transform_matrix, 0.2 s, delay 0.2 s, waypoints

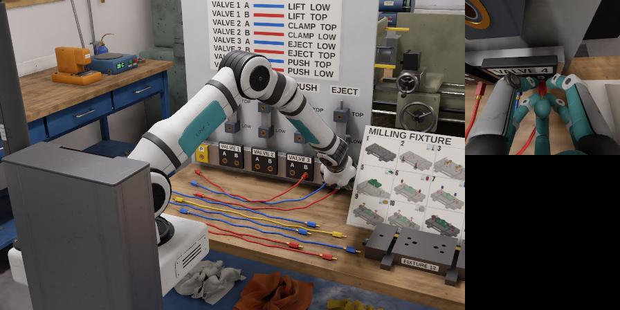R 797 -217 69, 71 9 -70, -56 -54 -63, 23, tips 0 -25 147, 23 -7 147, 3 13 144, 12 -17 93, -13 1 145. Base. Camera -719 -664 799, 81 45 -38, 47 -88 -3
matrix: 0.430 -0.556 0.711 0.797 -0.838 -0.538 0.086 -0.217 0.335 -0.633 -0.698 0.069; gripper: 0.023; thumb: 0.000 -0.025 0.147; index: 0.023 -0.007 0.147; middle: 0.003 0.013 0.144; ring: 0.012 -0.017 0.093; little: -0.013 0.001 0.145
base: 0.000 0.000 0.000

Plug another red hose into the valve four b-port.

matrix: 0.428 -0.550 0.717 0.795 -0.838 -0.538 0.088 -0.218 0.338 -0.639 -0.691 0.065; gripper: 0.008; index: 0.023 -0.008 0.146; middle: -0.001 0.000 0.138; ring: 0.012 -0.017 0.094; little: 0.001 0.003 0.138
